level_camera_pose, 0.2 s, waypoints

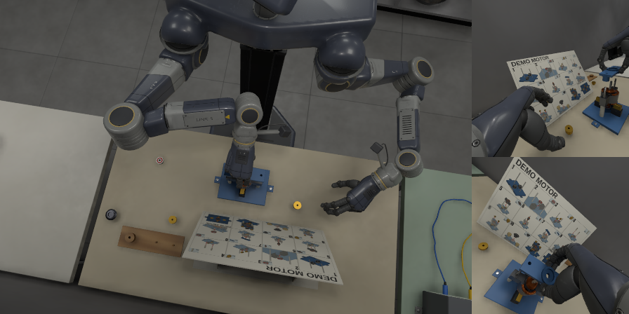R 20 951 221, 0 100 0, -18 0 -98, 32, tips 15 22 124, 23 69 125, 6 69 125, -10 42 56, -22 42 51. L 286 998 158, -62 78 5, 48 32 82, 72, tips 15 -3 125, 23 -90 125, 6 -90 126, -10 -41 66, -21 -39 60. Base. Camera 2010, -1 96 27, 100 1 0
R505738305500600500482500402032t500500500i500500500m500500500r500500500l500500500 L572750289438578505548532582072t500500500i500500500m500500500r500500500l500500500 B500500500

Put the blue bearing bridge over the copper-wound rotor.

R505741306500600500482500402018t503529491i498485496m500486495r500499501 L571749289438578505548532582072t500501500
